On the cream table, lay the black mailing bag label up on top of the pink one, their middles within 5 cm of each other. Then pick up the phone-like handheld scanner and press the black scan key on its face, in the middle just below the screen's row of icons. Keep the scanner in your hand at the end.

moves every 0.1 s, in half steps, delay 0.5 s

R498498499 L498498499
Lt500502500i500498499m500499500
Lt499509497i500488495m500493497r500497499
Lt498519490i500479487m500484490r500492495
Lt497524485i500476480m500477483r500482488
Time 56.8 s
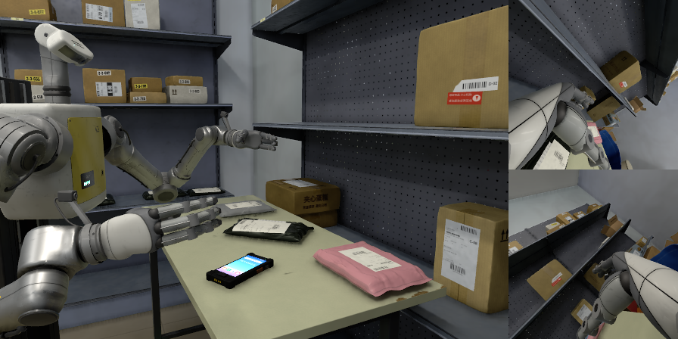C508 R470541403572493569566477428104t509490633i525612635m507613635r489613631e342593386 L501520551513506401401492487104t509510633i525388635m507387635r489387631e404574619

Lt498519487i500482483m500479483r500475482
Lt499511491i500490489m500489489r500483486
Lm500493493
R497500501 Lr500495494
hold
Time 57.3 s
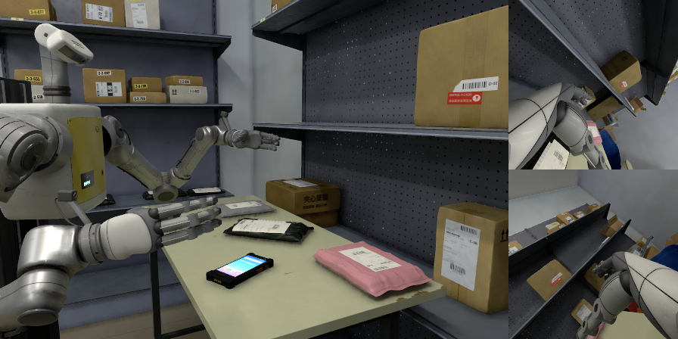C508 R470541402572493569566477428104t509490633i525612635m507613635r489613631e342593386 L501520551513506401401492487104t507529624i525368623m507371625r489378626e404574619

L499498502502500501500
L500496500503498502500
L504494500508496505500
L508494498514492509500
L513494494519490512500
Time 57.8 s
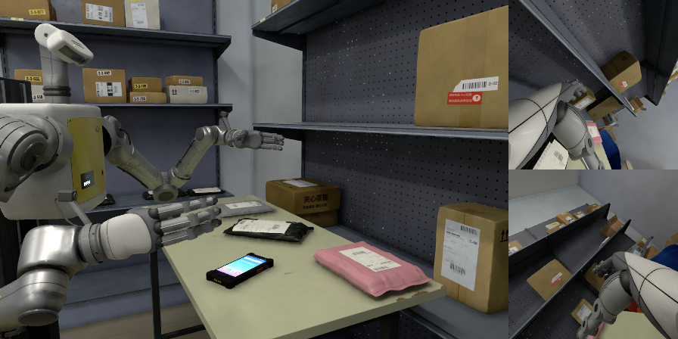C508 R470541403572493569566477428104t509490633i525612635m507613635r489613631e342593386 L501520551513506401401492487104t506539615i525358612m507357612r488358609e404574619

L517496492524486515500
L518498490528484515500
L517502487530484516500
L514510485529482518500
L513516482529482518500
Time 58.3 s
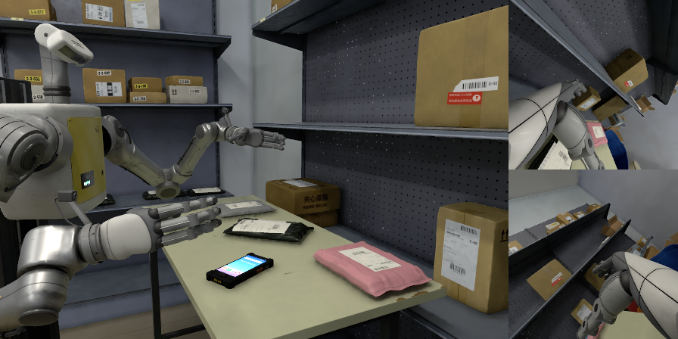C508 R470541403572493569566477428104t509490633i525612635m507613635r489613631e342593386 L503520550517515403403487481104t506539615i525358612m507357612r488357608e407569622

L513522480530480516500
L512528477530480516500
L509536475528480515500
L508540472529480514500
L505548470529478514500
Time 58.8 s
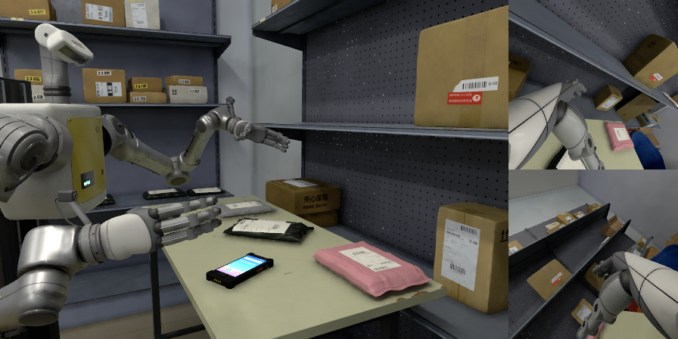C508 R470541403572493569566477428104t509490633i525612635m507613635r489613631e342593386 L508523548527542413410479462104t506539615i525358612m507357612r489357608e418556625

L502554466528476513500
L499562464529476511500
L497566460527476510500
L494572456526474507500
L493578455526474507500
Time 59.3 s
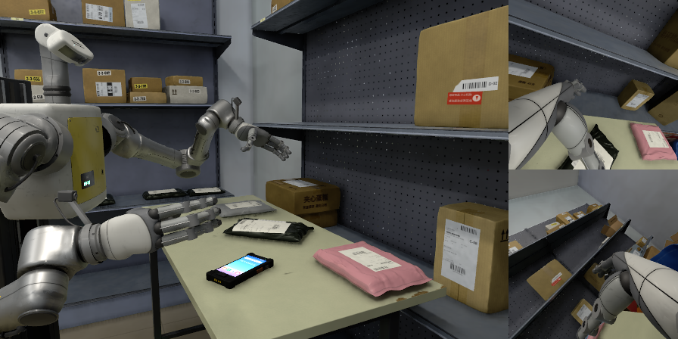C508 R470541403572493569566477428104t509490633i525612635m507613635r489613631e342593386 L511534542534566433422480441104t506539615i525358612m507357612r489357608e432548619

L490580456526474504500e544512433
L488580452524474503500e556448460
L484574457521474501500e565394475
L486562470517478499500e562380473
L488544481512484500500e546408468
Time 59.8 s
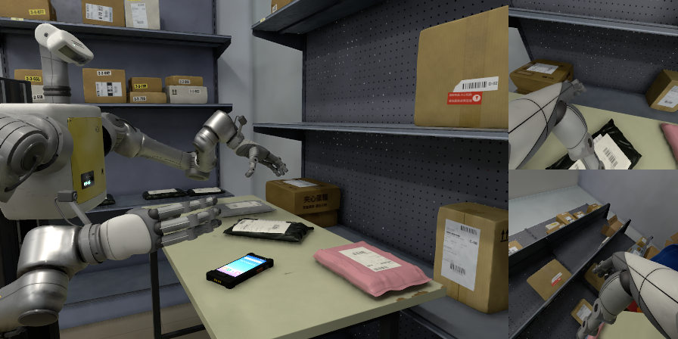C508 R470541402572493569566477428104t509490633i525612635m507613635r489613631e342593386 L511553533541582460439492421104t506539615i525358612m507357612r489357608e445552604

L492528490509490501500e531442470
L494514494e516472482
Le506488494
L497498501499500502500
hold
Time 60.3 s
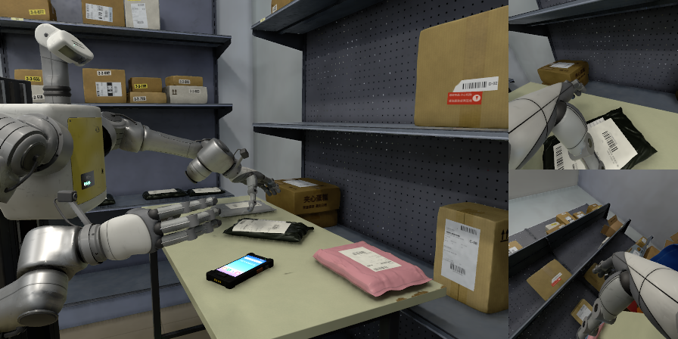C508 R470541402572493569566477428104t509490633i525612635m507613635r489613631e342592386 L509571524548586484457507410104t506539615i525358612m507357612r489357608e459532594

hold
hold
hold
L496498502
hold
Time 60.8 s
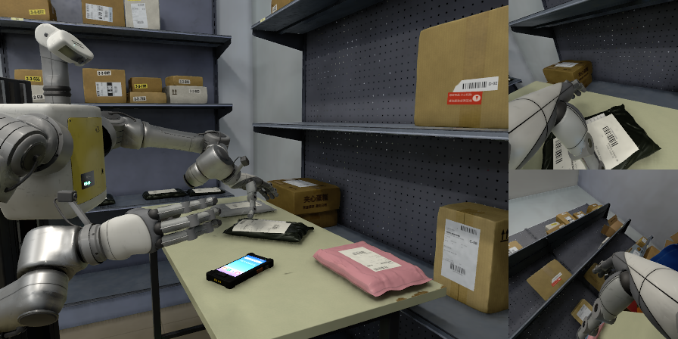C508 R470541402572493569566477428104t509490633i525612635m507613635r489613631e342593386 L508573523547587487459508409104t506539615i525358612m507357612r489357608e461528592

hold
L499500502
L502506501502500501500
L506518501502500504500
L511534502503500507500
L515550502502500508500e501514491
L512554503503500507500e501516491
L506550501e499522490
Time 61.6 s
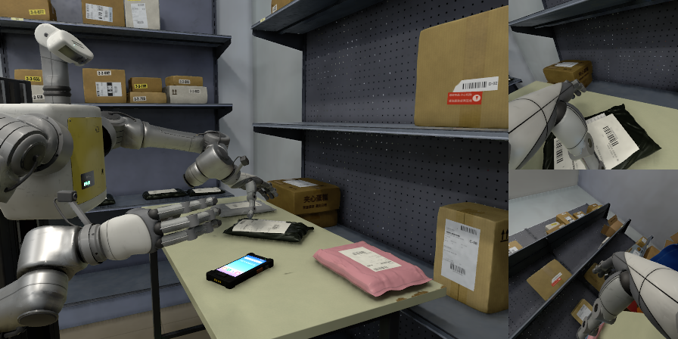C508 R470541402572493569566477428104t509490633i525612635m507613635r489613631e342593386 L508573523547587487459508409104t506539615i525358612m507357612r489357608e461529592

L500538500e497522493
L499526502500500500500e498514496
L498512503
hold
hold
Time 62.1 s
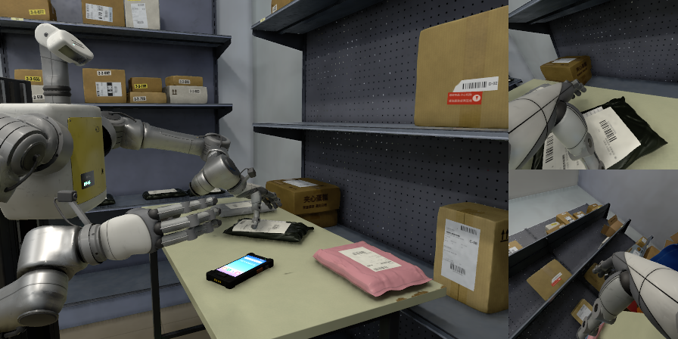C508 R470541402572493569566477428104t509490633i525612635m507613635r489613631e342593386 L511584524542590489459508409104t506539615i525358612m507357612r489357608e461533590

L498500499t500500499i500501502m500502502r500502502
L498500499497500501500t500497501i500505505m500505505r500505505
Lt501493505i500508508m500509508r500508508
Lt500492508i500510509m500510509r500510509
Lt501489509i500511509m500511509r500511509
Lt501488507i500511509m500511509r500511509
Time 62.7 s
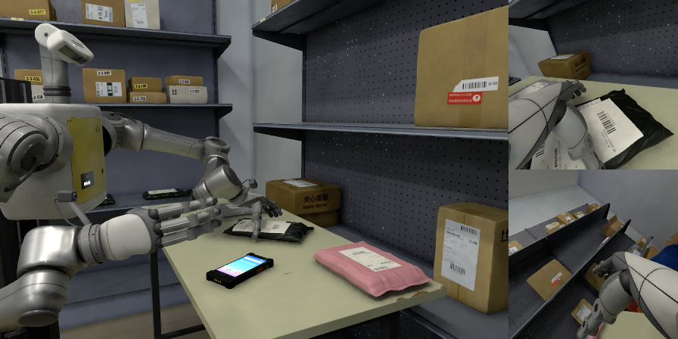C508 R470541402572493569566477428104t509490633i525612635m507613635r489613631e342592386 L511589524542590489459508409104t506539615i525358612m507357612r489357608e461535589

Lt501488505i500511508m500511508r500511508
Li500511507m500511507r500511507
Li500511506m500512506r500512507
Lt501496501i500511505m500512505r500512505
Lt501494503i500512503m500513503r500513503
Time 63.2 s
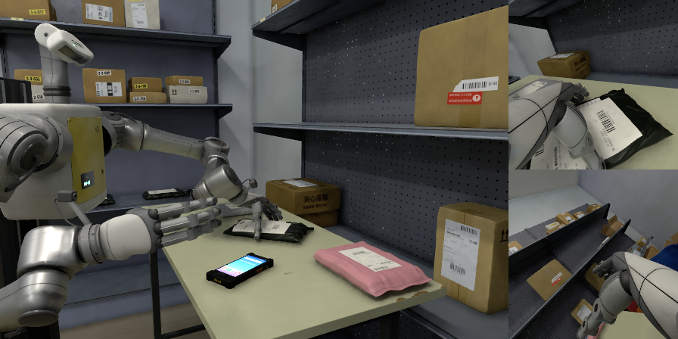C508 R470541402572493569566477428104t509490633i525612635m507613635r489613631e342592386 L511589523542590488459507409104t507528624i525371624m507371625r489370621e460535590

Lt501490505i500512501m500513501r499513501
Lt500501499i500510500m500511500r499510501
Lt499508496i500510500m500511500r499510501
Li500511501m500512501r500512501
Li500512501m500513501r500513501
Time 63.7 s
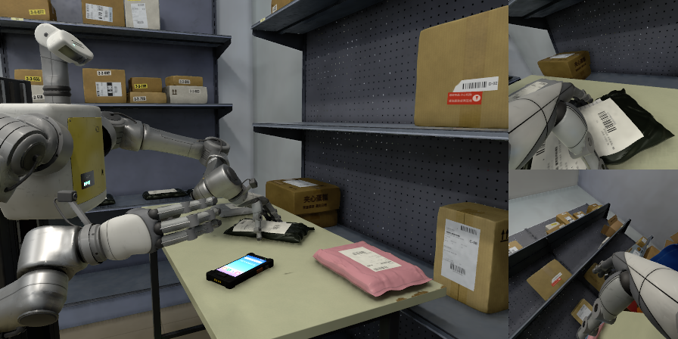C508 R470541402572493569566477428104t509490633i525612635m507613635r489613631e342592386 L511589523542590489459508409104t508520628i525387634m506386635r489385630e461535590

Li500513501m500512500r499513500
Li500512500m500512499r499512500
Li500511500m500512499r499512500
Li500511500m500512500r499513500
Li500512500m500499500r499512500
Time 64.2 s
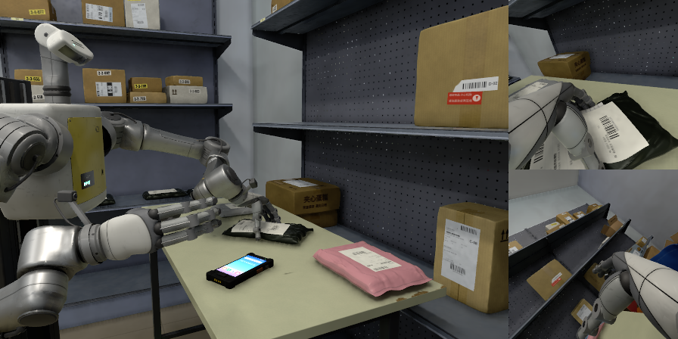C508 R470541402572493569566477428104t509490633i525612635m507613635r489613631e342592386 L511589523542590489459508409104t507527625i525401635m506401636r490398631e461535590

Li500512500r499512500
Lt500495502i500503499m500504499
Lt499485506i499507498m500510499r499502500
Lt499474509i498513497m500512498r499504500
Lt499472508i498515497m500511498
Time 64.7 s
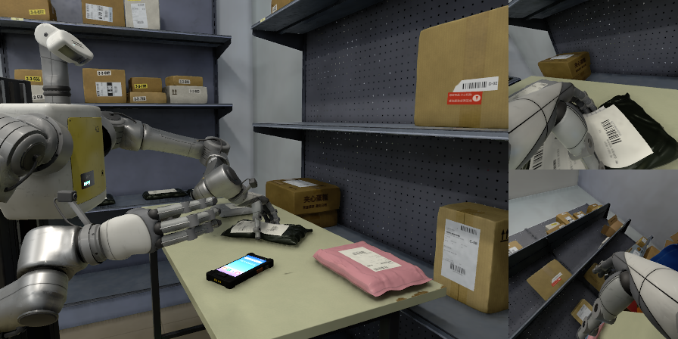C508 R470541402572493569566477428104t509490633i525612635m507613635r489613631e342592386 L511589524542590489459508409098t507528625i525414636m507413636r490409631e461535590

Lt500471505i499519496m500515497r499504500
Lt500471503i499518497m499515498
Lt500474503i499518497m499516498
L499502502500498500500t500475504i499516497m499517497r499504500
L499498502t500477503i499514497m500516497
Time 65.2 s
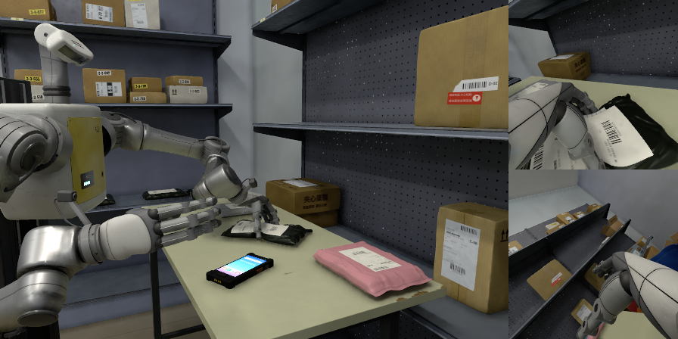C508 R470541402572493569566477428104t509490633i525612635m507613635r489613631e342593386 L511589523542590489459508409084t508518630i524420635m507416635r490410631e461535589

L502482501500500500500t500479503r500503500
L506460499500502500500t499483501i500508498m500509498r500503499
L513436487500506500500t499488500r500503499e512458496
L524420470501512498500t498490500r500503500
L537418452501518498500t498491500i499507498m500506498
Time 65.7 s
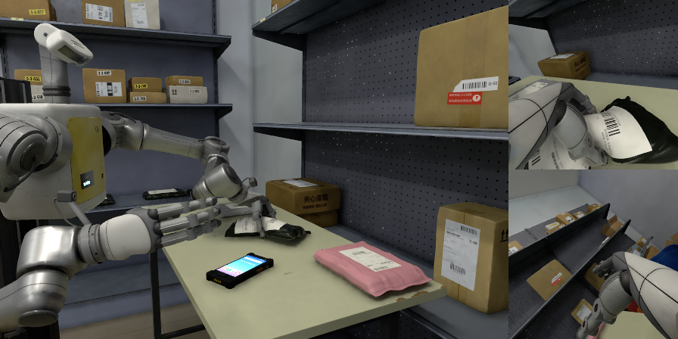C508 R470541402572493569566477428104t509490633i525612635m507613635r489613631e342593386 L511588523541590488459507409051t510500635i524437633m506429635r489413632e461535590

L548432438500522500500t498491500r500503500
L559446428498526499500t498491500e523458456
L562460423498530499500t499491500r500503500e520462456
L564470420498532499500t499491500e519474451
L565480418498532499500t499490500r500503500e517484447
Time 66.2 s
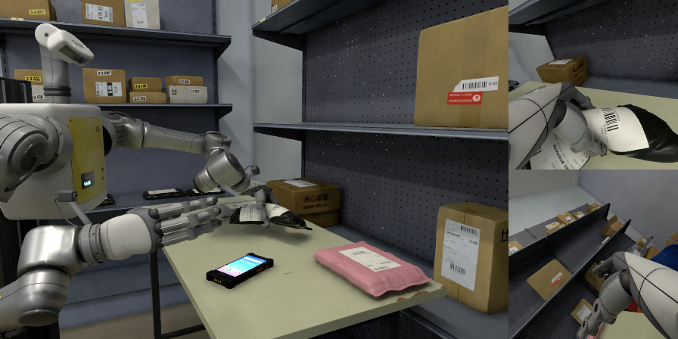C508 R470541402572493569566477428104t509490633i525612635m507613635r489613631e342592386 L515575519541590486454507412038t512491636i524440633m507435635r489417631e464525587

L568486418497534498500t499490500i499507498m499505498r500503499e516492444
L568490418497534498500t499490500r500503499e515496443
L567496419497532498500t499491500e512498444
Re506504499 L568498418499532497500t499491499m500505498e510500435
L568500418499532497500t499490499i499507497m500506498r500502500e507506429
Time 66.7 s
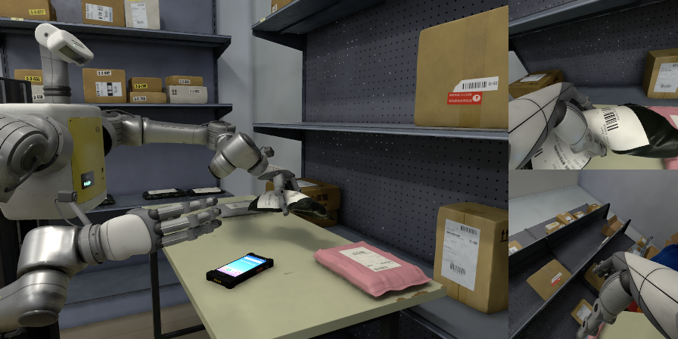C508 R470541402572493569566477428104t509490633i525612635m507613635r489613631e342592386 L531565499535591477434507426038t511492636i524440634m507436635r489419632e469517574

L568502418497532498500t499490499i499508497e506504423
Re504502500 L567508419497532498500t499487499i499510497m500509498e503510417
L567506419498532496500t500485498i499513497m500511497r500502500e498510405
Re501494498 L560504427498528496500t501482497i498516496m500515497
L550504439497524498500t501482497i498515496m499514497r500503500
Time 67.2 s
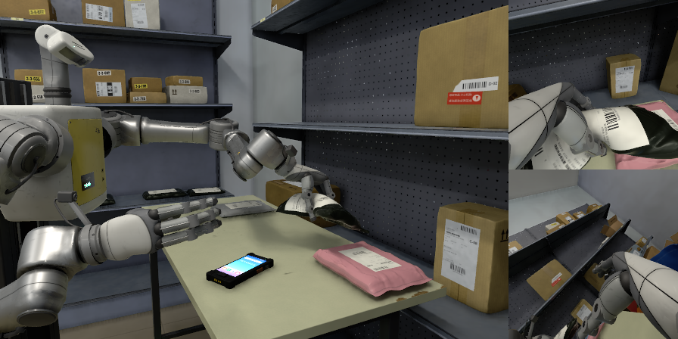C508 R470541402572493569566477428104t509490633i525612635m507613635r489613631e342592386 L549564476527591467415507448036t512491635i524441634m506437635r489421631e472516557

L538502455498518499500t500486498i499511496
L524502473499512497500t500492499i500506498m499506498
L512500484t500496500i499503499m500504498
L505498496499502497500t500497500i499502499m500503498
Lt500497500i499503499m500503498
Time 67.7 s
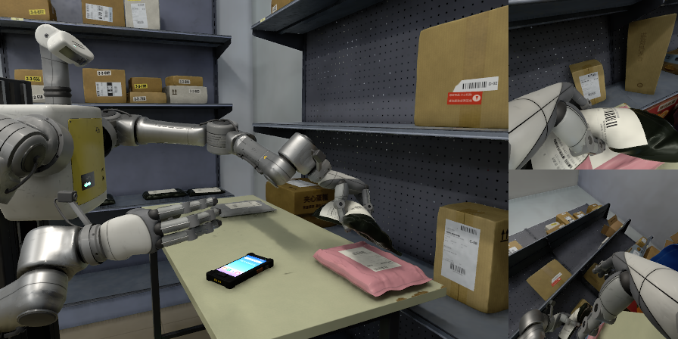C508 R470541402572493569566477428104t509490633i525612635m507613635r489613631e342592386 L565566455517590460404506472018t513481634i523449634m507446635r489423631e471517533

Lt500497500
L495496504t500497500i499501499
Li499502499m500503498
Lt500495500
Lm500503499
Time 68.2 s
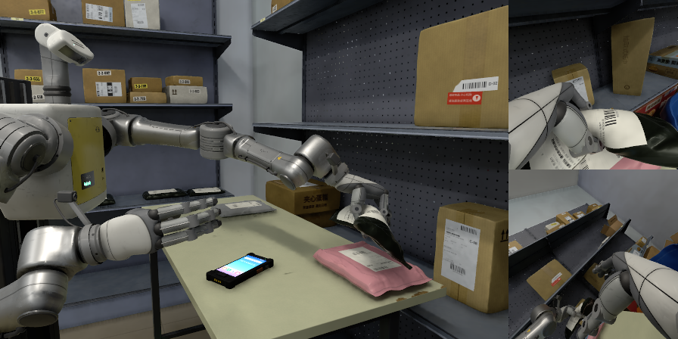C508 R470541402572493569566477428104t509490633i525612635m507613635r489613631e342593386 L571567449515590459402507480020t513484634i525450634m506447636r489424631e469519524

hold
Lt501494501i500501500
L496496502
hold
L496500502t501492500
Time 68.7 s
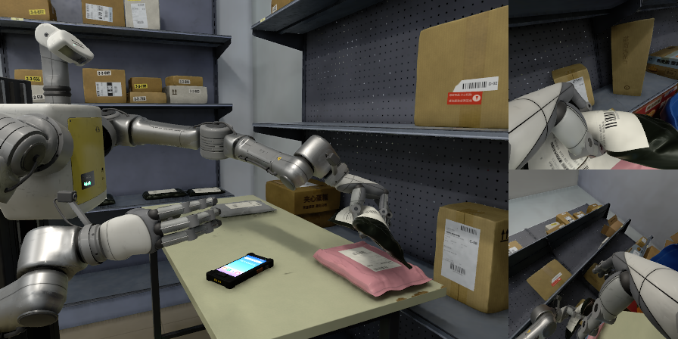C508 R470541402572493569566477428104t509490633i525612635m507613635r489613631e342593386 L571567449515590459402507480026t512490634i525449635m507446636r489424631e469519524

L496506502
L493516503
L493526503
L495534504498500499500
L493536503
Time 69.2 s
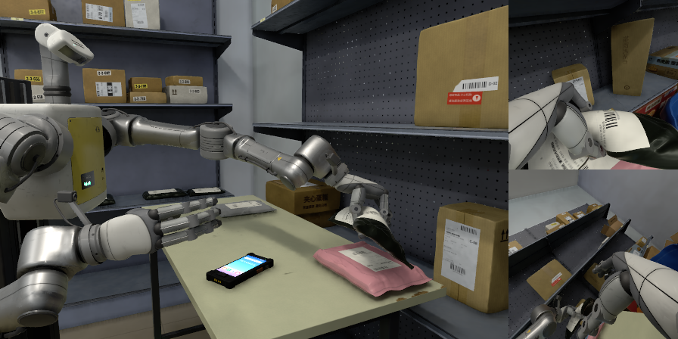C508 R470541402572493569566477428104t509490633i525612635m507613635r489613631e342593386 L571567449515590459402507480030t512492634i525447635m507445637r489424631e469519524

L493530503
L493522503
L493512503
hold
hold
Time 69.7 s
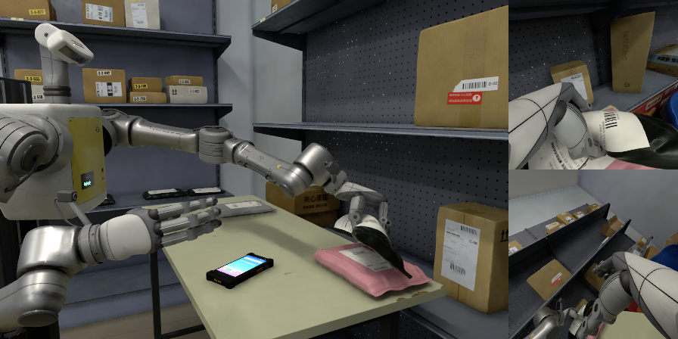C508 R470541402572493569566477428104t509490633i525612635m507613635r489613631e342593386 L570573449515590458402507480029t512491634i525447635m507445638r489424631e469523524

hold
hold
hold
hold
L495496504
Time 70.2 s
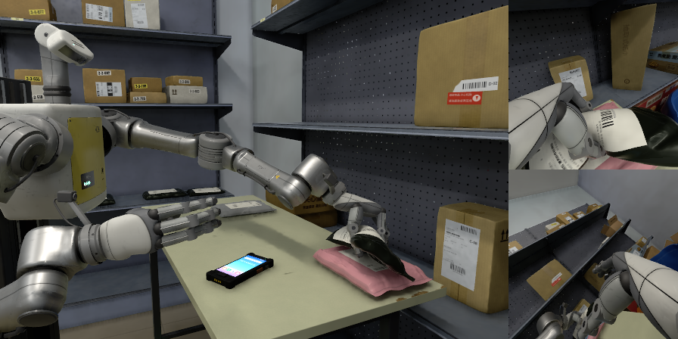C508 R470541402572493569566477428104t509490633i525612635m507613635r489613631e342593386 L570578450516589458402508480029t512491634i526447635m507445638r489424631e468526524

hold
hold
hold
L494496501
L494498499501502498500t499503501i502487503m500488501r500488500
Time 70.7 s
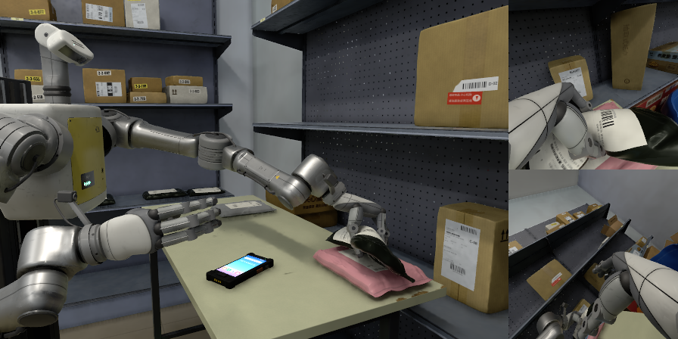C508 R470541402572493569566477428104t509490633i525612635m507613635r489613631e342593386 L570578449515589458402508480029t512491634i526447635m507445638r489424631e468526524

L491498499t496526496i505456502m501454499r500461494
L490498501t495539487i501431489m500425484r500445484
L492498502t496532484i497429474m498437478r500452480
L492498502t498520482i495454472m497464476r500474485
L490498501t499508491i497481485m499487488r500491494
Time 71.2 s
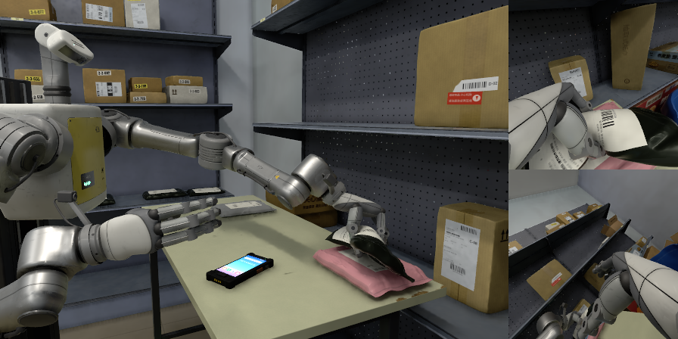C508 R470541402572493569566477428104t509490633i525612635m507613635r489613631e342593386 L569578449516589458402508481036t511494634i526443636m508441639r489421632e468526524

L489496503t500502497i499497497
L490498501i500502502m500500501
L492498502t500501499m500501501
L491498499
L491496499
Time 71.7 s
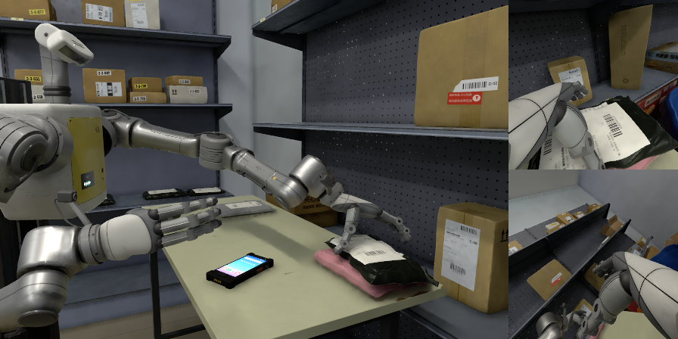C508 R470541402572493569566477428104t509490633i525612635m507613635r489613631e342593386 L568578449516589458402508481104t506537616i525359613m506361615r489360612e469526526

L490496501
L492496502
hold
L496496502e500494496
L496492502
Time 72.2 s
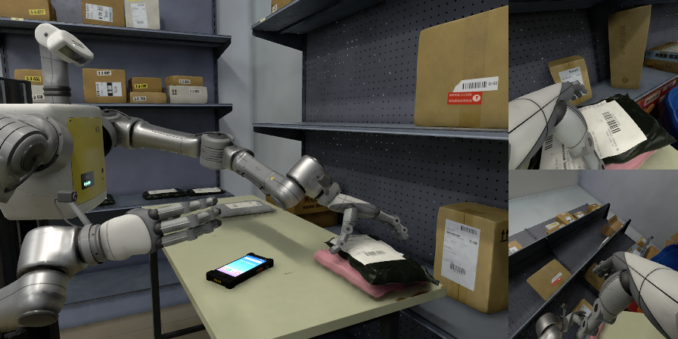C508 R470541402572493569566477428104t509490633i525612635m507613635r489613631e342593386 L566578448516589458402508481104t506537616i525361615m506361615r489360612e469527528

L497484505497500501500
L495472508494500501500
L495460508491500499500
L495452511490500496500
L495456508492502497500
